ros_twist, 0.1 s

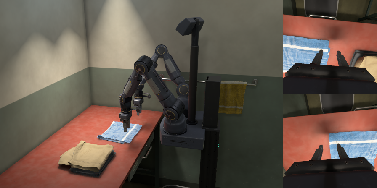R 395 -138 942, 0 0 -100, 0 100 0, 46. L 395 156 942, 0 0 -100, 0 100 0, 46. Base. Camera -207 1784 1768, 27 -91 -32, -96 -28 -2

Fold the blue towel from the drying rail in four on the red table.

right_twist: {linear: {x: -0.009, y: -0.007, z: -0.082}, angular: {x: 0.00, y: 0.00, z: 0.00}}
right_gripper: {position: 0.046}
left_twist: {linear: {x: -0.009, y: -0.007, z: -0.082}, angular: {x: 0.00, y: 0.00, z: 0.00}}
left_gripper: {position: 0.046}
cmd_vel: {linear: {x: 0.000, y: 0.000}, angular: {z: 0.00}}
